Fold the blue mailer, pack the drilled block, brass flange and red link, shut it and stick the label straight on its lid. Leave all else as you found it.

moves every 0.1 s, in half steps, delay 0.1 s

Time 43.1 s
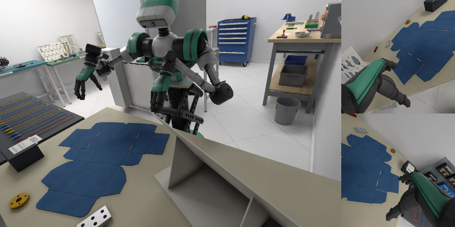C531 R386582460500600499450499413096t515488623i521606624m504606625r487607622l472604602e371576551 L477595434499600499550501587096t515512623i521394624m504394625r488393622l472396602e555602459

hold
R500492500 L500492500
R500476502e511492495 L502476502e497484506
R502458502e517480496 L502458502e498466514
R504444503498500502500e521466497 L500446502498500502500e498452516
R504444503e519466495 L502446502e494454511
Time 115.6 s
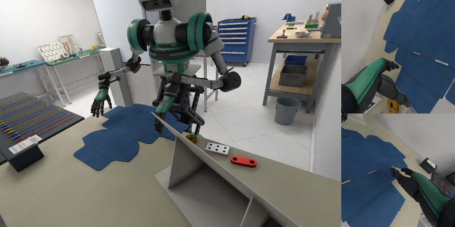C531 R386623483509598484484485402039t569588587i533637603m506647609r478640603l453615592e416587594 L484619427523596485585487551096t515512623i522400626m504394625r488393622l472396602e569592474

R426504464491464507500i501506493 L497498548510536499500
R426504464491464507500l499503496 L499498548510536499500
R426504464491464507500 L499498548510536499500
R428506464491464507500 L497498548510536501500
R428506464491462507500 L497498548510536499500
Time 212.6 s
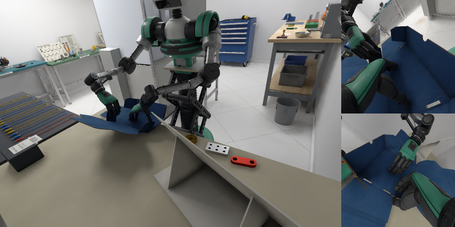C531 R407617465500600500582500442019t515528625i521562625m504563625r488566621l472562609e415576552 L446628453497600501585503447096t515512623i521396625m504394625r487393622l472397603e541579474

Rt500506500i500495500m500495500r500496500l500495500
R502500498t500506500i500495500m500495500r500496500l500495500
Rt500506500i500494500m500495500r500496500l500496500 Lm498498500
R503502496t500506500i500494500m500495500r500496500
Rt500505498i500498499m500499499r500493500l501499500
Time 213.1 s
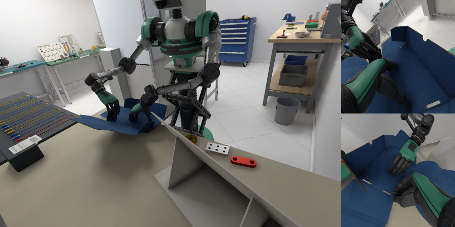C531 R408617465500600500582500442004t515536625i521555626m504555626r488559621l472555609e415576552 L446628453497600501585503447096t515512623i521396625m504394625r487393622l472397603e541579474

R501502496t501512495i499496497m500499498r500491500l501499500
R500502498t502518492i499494496m500497497l501498500
R502502498t502518493i499493497m500496498r500497499
R507506505497504504500m500495498r500495498 Lt501497501
R516510512493510505500t502516494i500492497l501497499 Lm498499501
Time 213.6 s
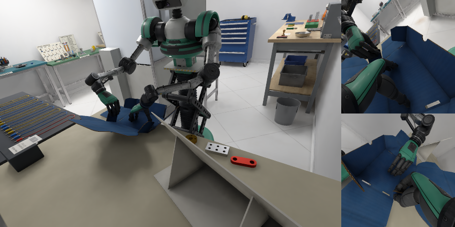C531 R408617464500600500582500442000t515539624i521552625m504554625r487554623l472554610e416576552 L446628453497600501585503447096t515512623i521396625m504393625r487393622l472397603e541579474

R520514517491514507500r501496498l500497499
R520518515491514507500m501497499r501496498 Lm498500501
R518520513493512507500
R518522513493512505500 Lm499503501
R519526511493512505500
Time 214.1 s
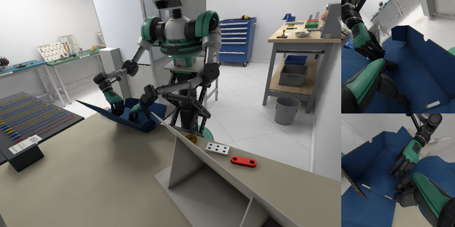C531 R413619467493599492576500435000t515539624i521552625m504552624r487552621l472552609e417584563 L446628453497600501585503447096t514512623i521396625m503391625r487393622l472397603e540579474

R519528511493512507500 Lm499504501
R517526508493512507500 Lm499504501
R515526506493512505500 Lm499505502
R512526504 Lt502497501
R508526503500502500500
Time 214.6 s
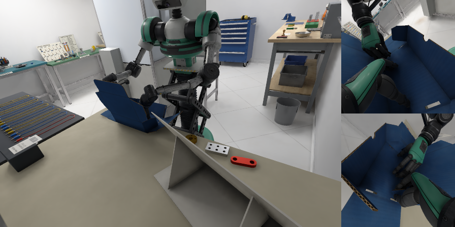C531 R416625469485598486568500427000t514539624i522553625m505552624r487551621l472551609e420589571 L446628453497600501585503447096t515512623i521396625m504391625r487393622l472397603e540579474

R506526501 Lm499506501
R504526501t505516494i499492496r500499500l501500500
R504532503 Lm499507501
R502538502t503517494i499492497 Lm500507501
R502538502 Lt503497501
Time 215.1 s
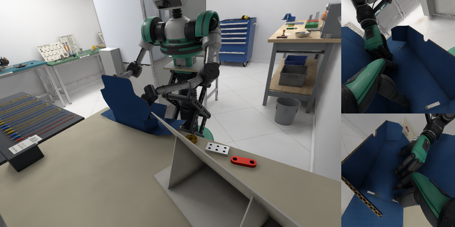C531 R417626468485598484567499426000t514539624i521552624m505552624r487550621l473551609e421590572 L446628453497600501585503447096t514513623i521396625m503392625r487393622l472397603e540579474

Lm501508501
hold
hold
Lm501509502
Lt504496501m502509502
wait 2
Lm501509502
Lm501510502
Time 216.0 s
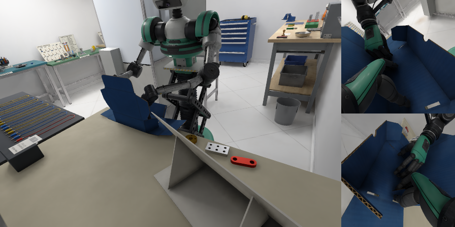C531 R417627468485598484567498426000t513538624i521551624m505551624r488549621l473551609e421590572 L446628453497600501585503447096t515512623i521396625m504393625r487393622l472397603e540579474

Lt503496501
Lt503495502
hold
Lt503495502
Lt503494501
Lm501509502
Rt505527488i499489495m500496498r501498499 L503498496t503495501
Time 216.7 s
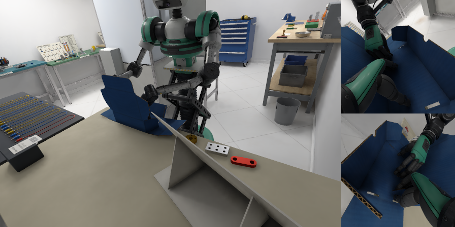C531 R417627468485598484567498426000t513538624i521551624m505551624r488549621l473551609e421590572 L446628453497600501585503447096t516511623i521396625m504394625r487393622l472397603e540579474

R499536504t505530485i499487494m500495497 L503470496e510488487
R499534504t505531485 L510434497499496496500t501499501e523480479
L524404501497492494500t498504500m500495499
R501534504 L534400503497486492500t497505499m499492498
L540414499499482492500
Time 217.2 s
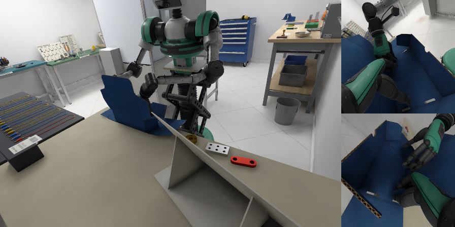C531 R417626468485598484567498426000t514539624i522551624m505550623r488549620l473551609e421590572 L450613454500600499587499451096t517510624i521396625m505399627r487393622l472397603e545576470

L542442490499476492500
L545472480499468490500
L548492474499462490500m500499500
L548498472501460492500
L548500472501460492500
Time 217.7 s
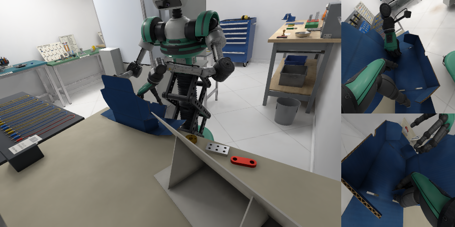C531 R417626468485598484567498426000t514539624i522551624m505550623r488549620l473551609e421590572 L463602450508600498597492476096t515512623i521396625m504394625r487393622l472397603e557573467

L548500472499462490500
L548498472499462490500
L548498472499460492500
L543504470499460492500
L535508464501462490500
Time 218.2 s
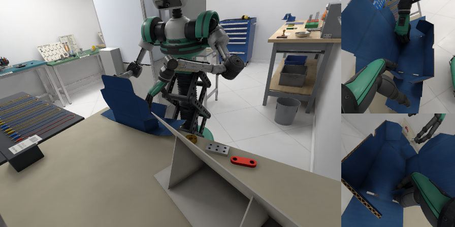C531 R417626468485598484567498426000t514539624i522551624m505550623r488549620l473551609e421590572 L477601444514599502598486512096t515512623i521396625m504394625r487393622l472397603e569572468

L524518459503462490500
L513526449501462492500
L505536460501470494500
L501546480
L499554494
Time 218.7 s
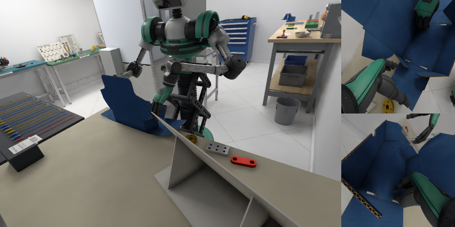C531 R417626468485598484567498426000t514539624i522551624m505550623r488549620l473551609e421590572 L482607435519598509589479541096t515512623i521396625m504394625r487393622l472397603e571571469

L498554498
L494540503
L490520513
L487506520
L485502522
